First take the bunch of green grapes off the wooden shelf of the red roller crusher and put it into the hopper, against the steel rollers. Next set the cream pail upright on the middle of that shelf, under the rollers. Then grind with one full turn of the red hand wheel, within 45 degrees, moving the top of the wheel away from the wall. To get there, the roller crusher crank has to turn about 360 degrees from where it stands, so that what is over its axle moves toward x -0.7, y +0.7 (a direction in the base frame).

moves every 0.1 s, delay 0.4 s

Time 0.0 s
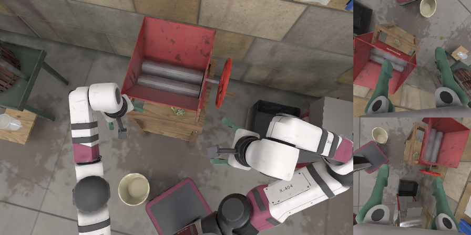C576 R531655274471591529527478594100e600632256 L456686298500600500415500447100e449642239

hold
L499500500
L495502503501497497500
L489504507503493493500e486509500
L480507510505488490500e475515501
L469509514507484487500e468519498
L459512515508479484500
L449515514509474481500
L439518510509470480500
L429520504509467480500
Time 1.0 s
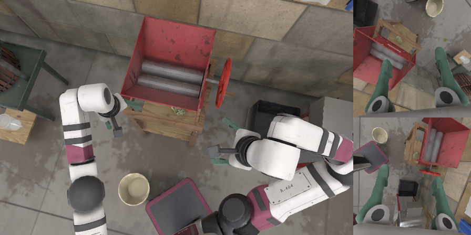C576 R531655274471591529527479594100e600632256 L452688301509599505422510439100e443646239

L420522495509464480500
L414524484509463481500
L412524473508463483500
L415521463508464484500
L421518455507466486500
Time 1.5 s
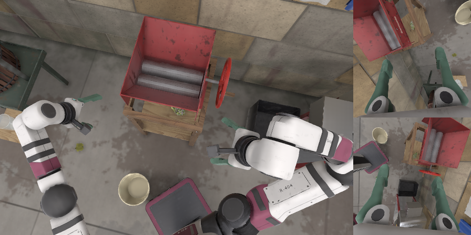C576 R531655274471591529527479594100e600632256 L421697306533589533471543414100e418662231

L429515449506469488500
L439511448505472490500
L450507451504476492500
L461503456504480494500
L470501463503484495500
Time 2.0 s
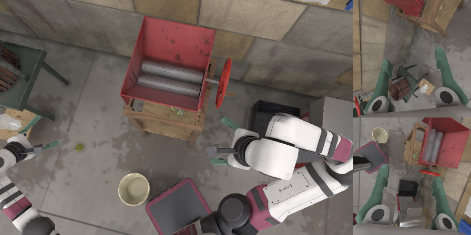C576 R530655274471591529527479594100e600632256 L378708291526572565540553425100e396684205

L479500472502489496500
L487500482501493497500
L494500491
L498501498500499500500
hold
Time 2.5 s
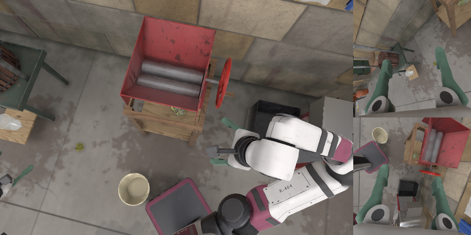C576 R530655274471591529527479594100e600632256 L348712262502562578579548461100e389692179

hold
hold
R499500500
R494504502500496501500
R485512506501490503500
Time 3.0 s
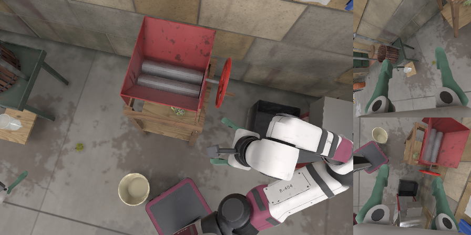C576 R531655274471591529527479594100e600632256 L344713257498561579582546467100e388692174

R474522511502483506500 L500500501
R464530512503477509500e494530530
R456534508505473513500e494535529
R452533499506472517500e493544527
R453528491507473520500
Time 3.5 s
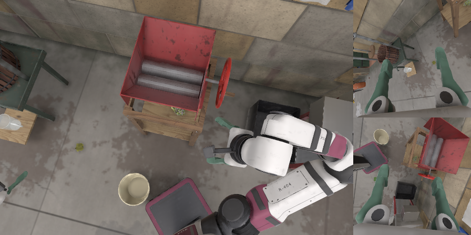C576 R526659275465590527518478596100e599634258 L344712256498561579582546466100e388692174

R457520486507477522500
R465512483507481521500
R474506485506486518500 L500500499
R484503490504492513500
R493501494502497506500
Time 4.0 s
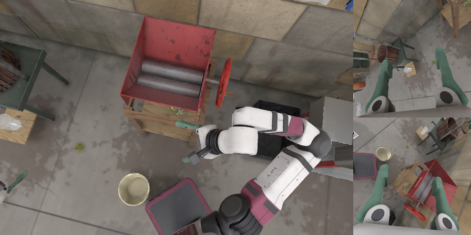C576 R502676275432572509477467592100e595655273 L344713257498561579582546466100e388692174

R498499498501499502500
hold
R500500500
hold
R500501500
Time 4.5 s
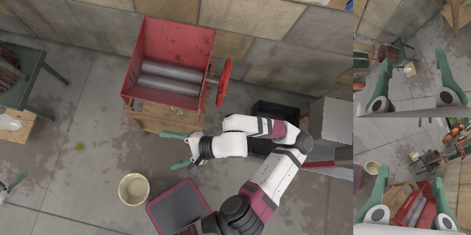C576 R492679270416554500471454584100e593672275 L344713257498561579582546466100e388692174

R500504500e500503500 L500503500e500503500
R501507500e501506500 L500507500e500508500
R500510500e500510500 L500511500e500512500
R500514500e499514500 L500514500e500514500
R500518500e500517500 L500517500e500517500
R500521500e500521500 L500521500e500521500
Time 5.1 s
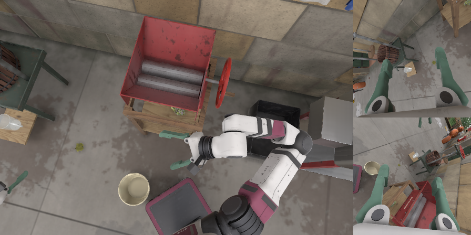C576 R492680270415553500471454584100e593673275 L344713257498561579582546466100e388692174

R500523500e500523500 L500523500e501523500
R500526500e500526499 L500526500e501524500
R500525500e500524499 L500525500e501523500
R500521500e500521500 L501521500e500521500
R500520499e500520500 L501520500e500520500
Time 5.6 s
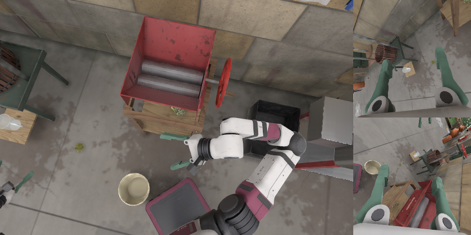C576 R492688270415553500471454584100e593682275 L344722257498561579582546466100e388701174

R500519499e500519500 L500519500e500519500
R501518500e500518500 L500518500e500519500
R500519500e500519500 L500519500e500520500
R500521500e500521500 L500520500e500520500
R500520500e500520500 L500520500e500520500
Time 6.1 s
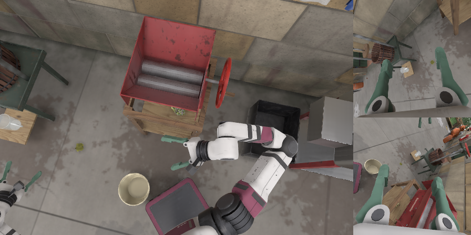C576 R492703270415553500471454584100e593695275 L344737257498561579582546466100e388714174

R500518500e500519501 L500519500e500520500
R500520500e500520500 L500520500e500520500
R500520500e500520500 L500519500e500519500
R500519500e500519500 L500519500e500519500
R501519500e500518500 L500518500e500519500
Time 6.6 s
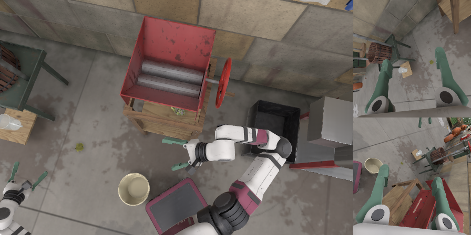C576 R492714270415553500471454584100e593706275 L344748257498561579582546466100e388725174

R500520500e500520500 L500520500e500521500
R500521500e500522500 L500522500e500522500
R500522500e500522500 L500522500e500522500
R500522500e500522500 L500521500e500522500
R500521500e500522500 L501521500e500521500
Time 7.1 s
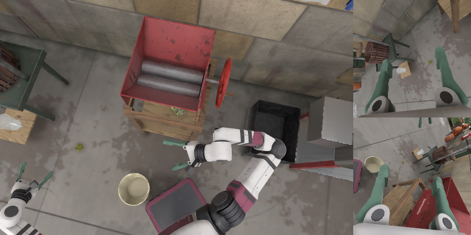C576 R492725270415553500471454584100e593717275 L344759257498561579582546466100e388736174

R500519500e500519500 L501519500e500520500
R501519500e500519500 L500519500e500520500
R500521500e500520500 L500521500e500521500
R500520500e500521500 L500520500e500520500
R500520499e500520500 L500520500e500520500
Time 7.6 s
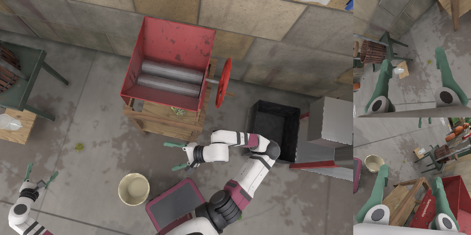C576 R492737270415553500471454584100e593730275 L344771257498561579582546466100e388748174

R500521500e500521500 L500521499e500520500
R500519500e500519500 L500519499e500519500
R500517500e500517500 L500517500e500518500
R500518500e500518500 L500518500e500519500
R500519500e500519500 L500519500e500519500
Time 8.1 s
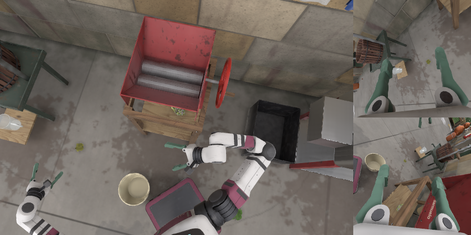C576 R492748270415553500471454584100e593741275 L344782257498561579582546466100e388760174

R500517500e500517501 L500517500e500518500
R500513500e500513501 L500513500e499516500
R500509500e500509501 L500509500e499512500
R500505500 L500505500e500507500
hold
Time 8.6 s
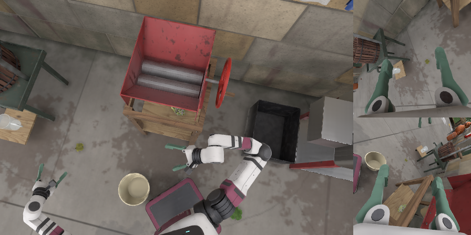C576 R492759270415553500471454584100e593751275 L344793257498561579582546466100e388770174

R501501499
hold
R500501500
hold
hold
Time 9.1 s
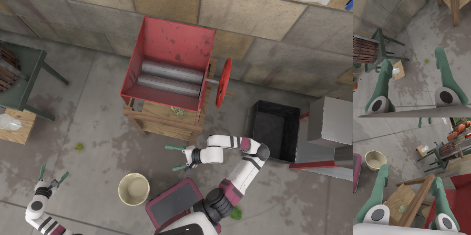C576 R492762270415553500471454584100e593756276 L344796257498561579582546466100e388776174

R500503500 L500503500
R500506499e500506500 L500506500e500506500
R500510500e500509500 L500510500e500511500
R500513500e500513500 L500513500e500514499
R500516500e500516500 L500516500e500516500
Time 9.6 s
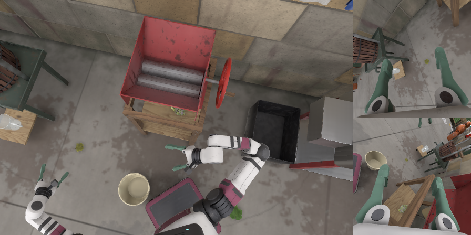C576 R492762270415553500471454584100e593756275 L344796257498561579582546466100e388775174

R500519500e500519500 L500519500e500519500
R500522500e500522500 L500523500e501522500
R500526500e500525499 L500526500e501523500
R500524500e500524499 L500524500e501522500
R500520500e500520500 L500520500e500520500
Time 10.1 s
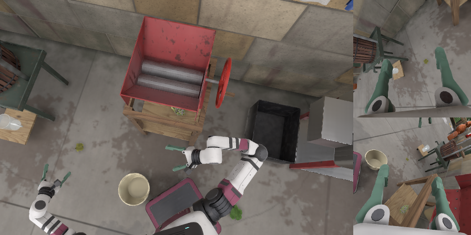C576 R492770270415553500471454584100e593762275 L344803257498561579582546466100e388782174

R500520500e500520500 L501520500e500520500
R500519500e500519500 L500519500e500519500
R500519500e500519500 L500519500e500519500
R500519500e500519500 L500518500e500519500
R500519500e500518500 L500518500e500519500
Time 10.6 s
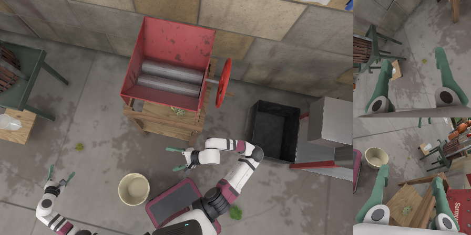C576 R492783270415553500471454584100e593775275 L344816257498561579582546466100e388794174

R500520500e500519500 L500519500e500520500
R500519500e500519500 L500519500e500520500
R500520500e500520500 L500520500e500520500
R500520500e500520500 L500520500e500520500
R500519500e500519500 L500520500e500520500
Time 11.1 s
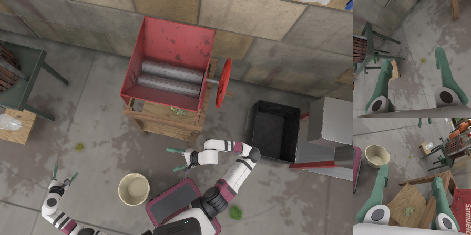C576 R492793270415553500471454584100e593786275 L344827257498561579582546466100e388804174

R500519500e500518500 L500519500e500520500
R500520500e500520500 L500520500e500521500
R500522500e500521500 L500521500e500521500
R500521500e500520500 L500520500e500521500
R500520499e500520500 L501521500e500521499
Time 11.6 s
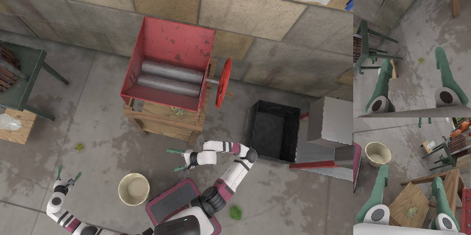C576 R492805270415553500471454584100e593797275 L344838257498561579582546466100e388816174

R500519499e500519500 L500519500e500520499
R500520500e500520500 L500520500e500520500
R500520500e500520500 L500520500e500520500
R500520500e500520500 L500521500e500520500
R500520500e500520500 L500520500e500520500
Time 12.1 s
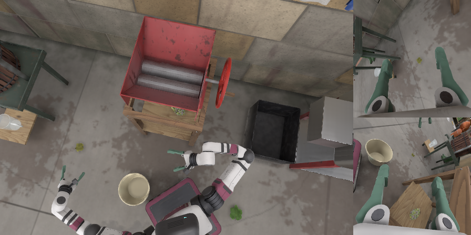C576 R492816270415553500471454584100e593809275 L344850257498561579582546466100e388827174

R500521500e500521500 L500520500e500520500
R500520500e500520500 L500519500e500520499
R500520500e500520500 L500520500e500520500
R500519500e500519500 L500519500e500520500
R500520500e500519500 L500520500e500520500
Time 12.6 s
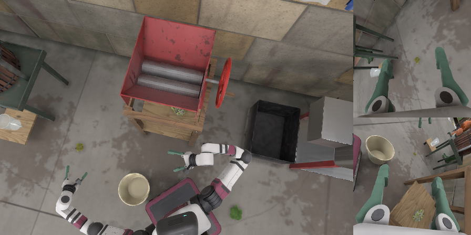C576 R492828270415553500471454584100e593820275 L344861257498561579582546466100e388839174

R500519500e500519500 L500519500e500520500
R500518500e500518501 L500518500e500520499
R500516500e500516501 L500515500e499519499
R500512500e500513501 L500512500e499515499
R500508500 L500509500e500509500
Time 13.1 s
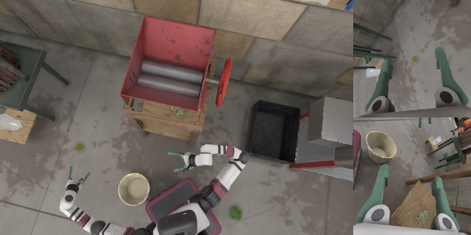C576 R492838270415553500471454584100e593831275 L344871257498561579582546466100e388850174

R500505500 L500505499e500505500
hold
L500501500
hold
hold
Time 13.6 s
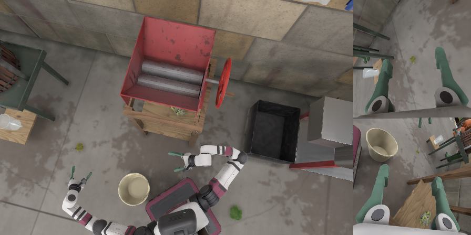C576 R492846270415553500471454584100e593839275 L344879257498561579582546466100e388859174

R505512502496501498500
R510523504492501495500
R515531505489502493500
R519535505487503491500
R523537506486503490500
R527537507486504490500
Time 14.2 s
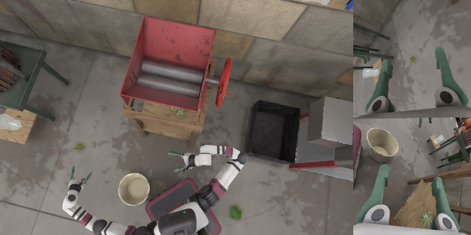C576 R493848270416555499471457585100e594840274 L344880257498561579582546466100e388859174

R530535507486504490500
R532534506486504490500
R534533506486505490500
R537532507487506490500
R540530508488506490500
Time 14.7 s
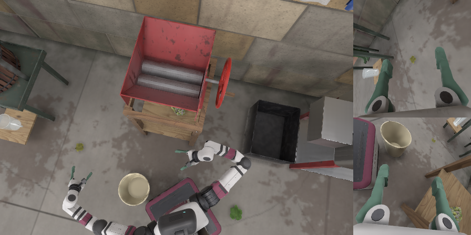C576 R504867274426566488471484594100e601845266 L344880257498561579582546466100e388859174

R542528510488507490500
R542524515490508491500
R541519521493510492500
R536511531497511494500
R530504541501512496500
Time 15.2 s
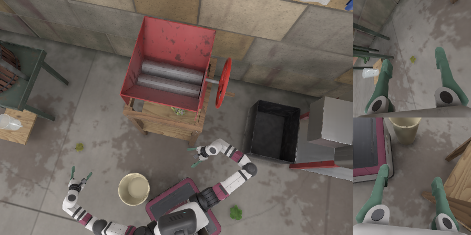C576 R524885278437574477480514597100e608841257 L344880257498561579582546466100e388859174

R523498547504513498500
R517494549507513499500
R512491551508513500500
R509489553509513500500
R506487553510514501500
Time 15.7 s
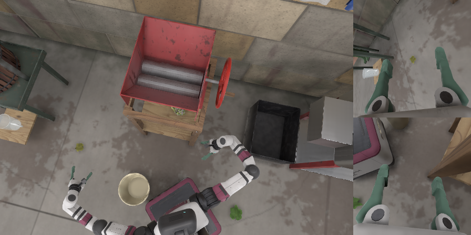C576 R545894293441579480501526597100e609839255 L344880257498561579582546466100e388859174

R502486552510514502500
R495485552510514502500
R485484550510514503500
R473483544509513505500
R463484536508511506500
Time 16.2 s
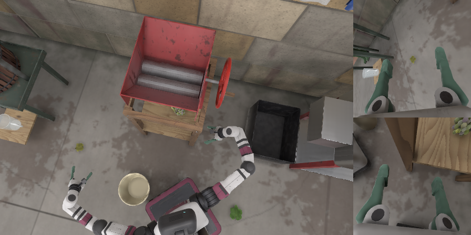C576 R552889320439579506525513596100e605845261 L344880257498561579582546466100e388859174

R456487530508510507500
R452490525507508507500
R451495523506507507500
R451500522505506507500
R457507519504504506500
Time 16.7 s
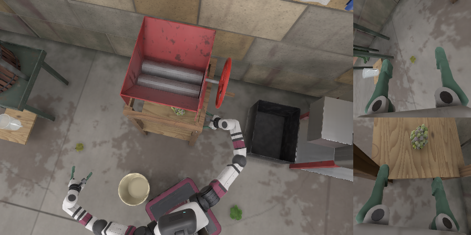C576 R541881344438571532547502588100e594853271 L344880257498562579582546466100e388859174

R465513516504503504500
R474514513
R482511510502501502500
R490505505
R496501502
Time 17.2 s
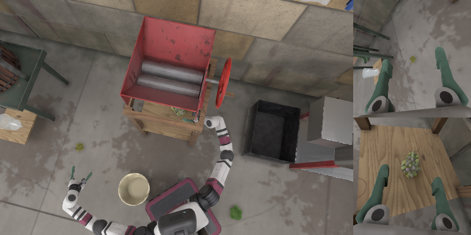C576 R516882356434561545557501582100e577863279 L344880257498562579582546466100e388859174

hold
hold
hold
hold
R500499500
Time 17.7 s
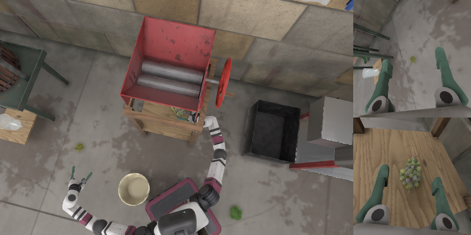C576 R508887360433558548558500581100e569867281 L344880257498561579582546466100e388859174

hold
R500499500
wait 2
R495510506
R490520512500501500500
R487524513
R487521511500501500500
R489518509
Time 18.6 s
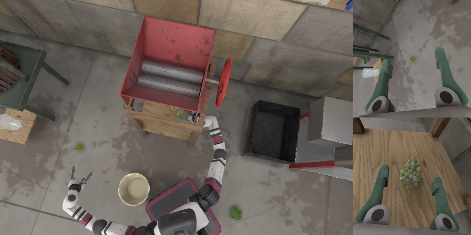C576 R508887360433557548558500581100e569867281 L344880257498561579582546466100e388859174

R491515508
R491513507
R491511506
R495506504
hold
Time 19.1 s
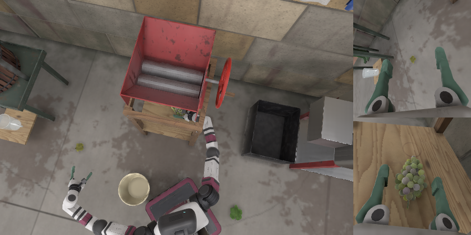C576 R502898366434557548559501581100e557869283 L344880257498561579582546466100e388859174

hold
R501500500500500499467
hold
hold
hold
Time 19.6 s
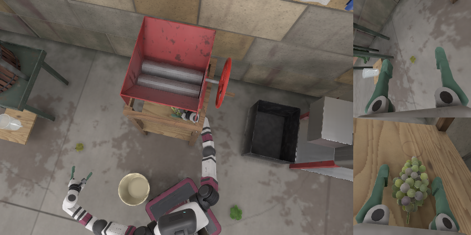C576 R498903369434557548559500581100e551868285 L344880257498561579582546466100e388859174

hold
hold
hold
hold
hold
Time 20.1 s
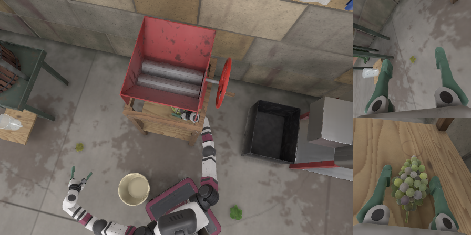C576 R498903369434558548559500581085e551868285 L344880257498561579582546466100e388859174

hold
hold
hold
R499500500500500500497
R500498500
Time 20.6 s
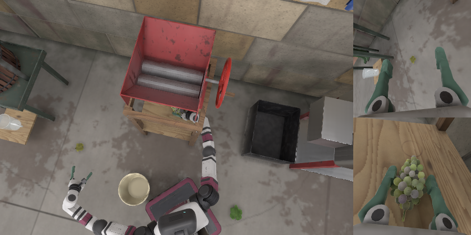C576 R498903369434558548559500581070e551868285 L344880257498561579582546466100e388859174

R503488498
R507476495
R512466492499500500500
R519461489498500499497
R529464488496501498500
R537469489494502498500
R541474490492502497500
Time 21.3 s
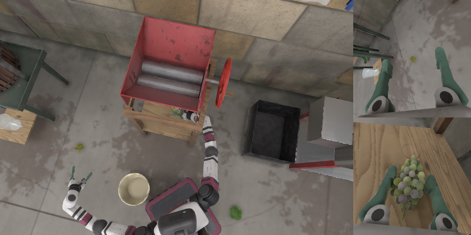C576 R500898368435558548559500580069e555868285 L344880257498561579582546466100e388859174

R544477489491503496500
R546479488490504496500
R547481488490504495500
R547482488490504495500
R547483487490505495500
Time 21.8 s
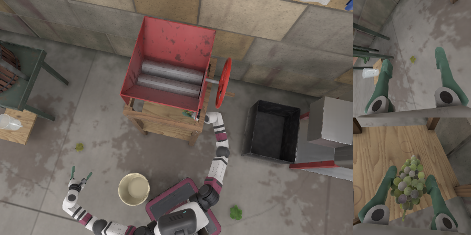C576 R519879362440566544562505578069e571859284 L344880257498561579582546466100e388859174

R546483485490506495500
R546483484490506495500
R546483483490506495500
R545482483491507495500
R540483483492506495500
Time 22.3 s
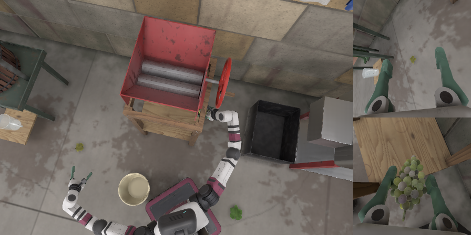C576 R545869355450579535570512570069e585846281 L344880257498561579582546466100e388859174

R534484485493506496500
R527487488494505497500
R520490490496503497500
R511495494498502498500
R503498498
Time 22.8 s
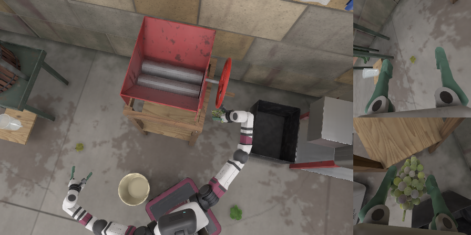C576 R569860346462588527579516559069e593834276 L344880257498561579582546466100e388859174

hold
hold
R500499500
R500497500e499497501 L500498500e500497500
R500493500e499493501 L500494500e500494500
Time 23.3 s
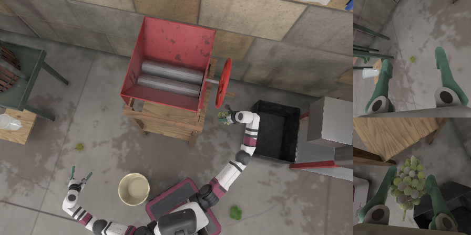C576 R576857343466591524582516554069e595829274 L344880257498561579582546466100e388859174

R500489500e500489500 L500489500e500490500
R500485499e500485500 L500486499e500485500
R501481499e500481500 L500482499e500482500
R501477500e499479501 L500478500e500480500
R500474500e498478502 L500475500e499478500
R500476500e498479502 L500476500e499478500
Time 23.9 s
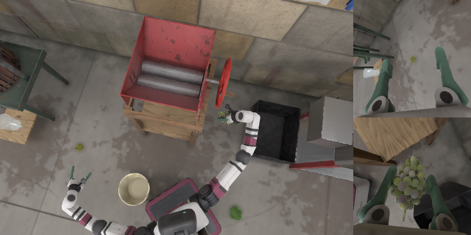C576 R576854343466591524582516554069e594826275 L344877257498561579582546466100e388857174

R500479500e499480501 L500479500e500480500
R499481500e500481500 L500481500e500481500
R499481499e500481500 L500482500e500481500
R500480499e500481500 L500482500e500481500
R501480500e500481500 L500482500e500481500
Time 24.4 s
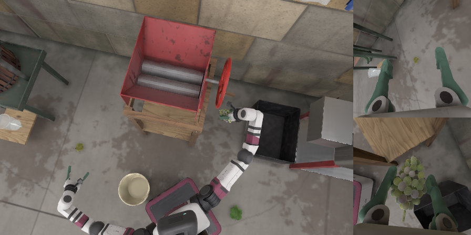C576 R576842343466591524582516554069e594815275 L344865257498561579582546466100e388845174

R500481500e500481500 L500482499e500481500
R500480500e499481501 L500480499e500480500
R500480500e499481501 L500480500e500481500
R500480499e500481500 L500481500e500481500
R500481499e500481500 L500482500e500481500
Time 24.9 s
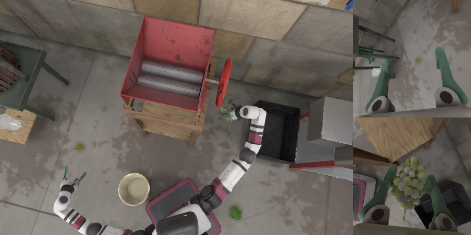C576 R576831343466591524582516554069e594804275 L344854257498562579582546466100e388834174

R500481500e500481500 L500482500e500481500
R500481500e500481500 L500482500e500481500
R500480500e500480500 L500480500e500480500
R500478499e499479501 L500479500e500479500
R500479499e500480500 L500480499e500480500
